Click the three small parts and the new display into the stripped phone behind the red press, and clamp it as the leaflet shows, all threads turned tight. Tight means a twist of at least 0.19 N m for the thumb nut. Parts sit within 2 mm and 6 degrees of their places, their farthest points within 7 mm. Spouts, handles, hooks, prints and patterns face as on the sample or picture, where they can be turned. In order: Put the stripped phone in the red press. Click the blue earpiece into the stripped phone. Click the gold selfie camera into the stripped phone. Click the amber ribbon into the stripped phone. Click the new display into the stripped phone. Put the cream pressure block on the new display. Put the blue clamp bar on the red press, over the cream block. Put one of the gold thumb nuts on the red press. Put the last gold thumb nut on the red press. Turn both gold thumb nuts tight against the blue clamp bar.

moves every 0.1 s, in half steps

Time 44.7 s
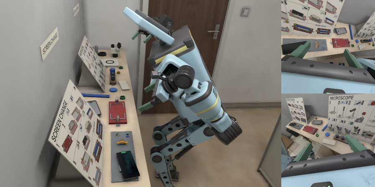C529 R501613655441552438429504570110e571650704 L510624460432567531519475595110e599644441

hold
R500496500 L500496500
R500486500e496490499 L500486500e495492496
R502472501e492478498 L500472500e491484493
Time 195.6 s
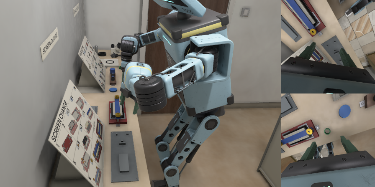C529 R483657577494600499500502600080e502614652 L494654490485599504574514434080e514589412

R501498505 L503496495
hold
hold
hold
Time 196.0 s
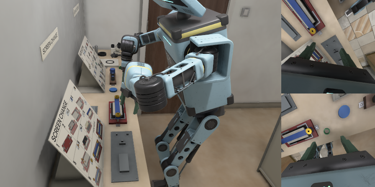C529 R483657577494600499500501600080e502613652 L494654490485599503574514434080e514589412

hold
hold
hold
hold
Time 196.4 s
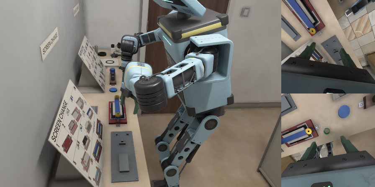C529 R483657577494600499500501600080e502613652 L494654490485599503574513434080e514589412

hold
hold
hold
hold
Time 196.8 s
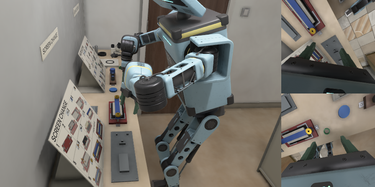C529 R483657577494600499500501600080e502613652 L494654490485599503574513434080e514589412

done
